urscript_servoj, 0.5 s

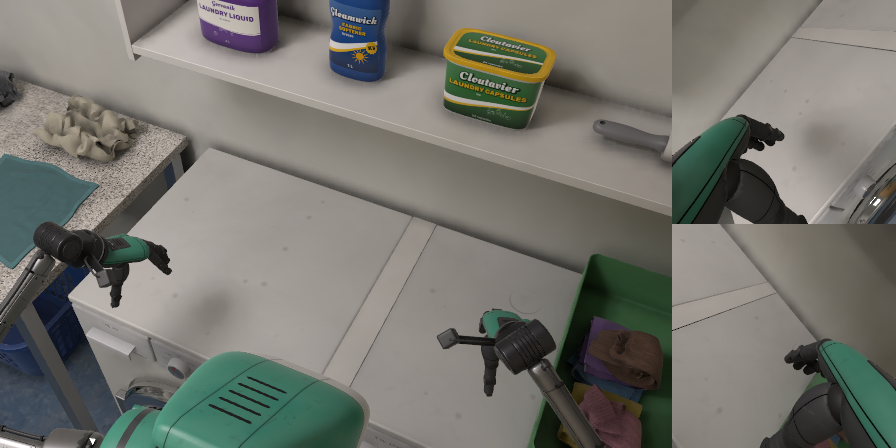R joints 130 86 -73 130 97 -91 38, 404 -274 1081, 1 0 -100, 99 14 1, 96, tips 15 -12 123, 21 106 124, 4 106 125, -13 107 122, -28 104 102. L joints 100 98 -59 114 109 -77 -10, 435 380 1031, 1 0 -100, -87 50 -1, 96, tips 15 12 123, 21 -104 125, 4 -106 126, -13 -107 122, -29 -105 102. Torso joints 160. Base. Camera -271 -184 2066, 67 17 -72, 25 -97 0
servoj([2.2634, 1.5035, -1.2770, 2.2737, 1.6870, -1.5967, 0.6650]) # right
rq_move(0) # right
set_thumb([0.015, -0.012, 0.123]) # right
set_index([0.021, 0.106, 0.124]) # right
set_middle([0.004, 0.106, 0.125]) # right
set_ring([-0.013, 0.107, 0.122]) # right
set_little([-0.028, 0.104, 0.102]) # right
servoj([1.7461, 1.7184, -1.0372, 1.9978, 1.9064, -1.3485, -0.1771]) # left
rq_move(0) # left
set_thumb([0.015, 0.012, 0.123]) # left
set_index([0.021, -0.104, 0.125]) # left
set_middle([0.004, -0.106, 0.126]) # left
set_ring([-0.013, -0.107, 0.122]) # left
set_little([-0.029, -0.105, 0.102]) # left
set_torso([0.160])
set_base([0.000, 0.000, 0.0000])

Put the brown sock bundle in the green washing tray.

halt
